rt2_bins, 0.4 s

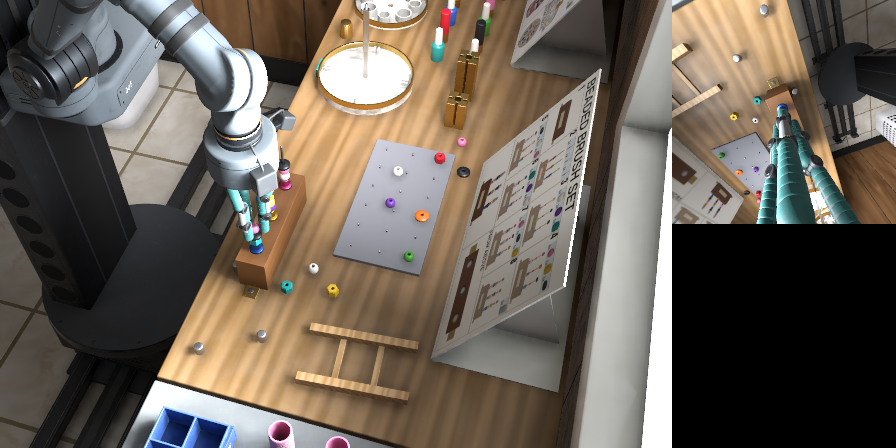R 468 -241 125, -1 0 -100, -94 -34 0, 16. Base. Camera 838 -956 1122, -19 59 -78, 96 29 -2

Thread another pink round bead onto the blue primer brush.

0 128 128 127 129 128 128 193 128 128 128
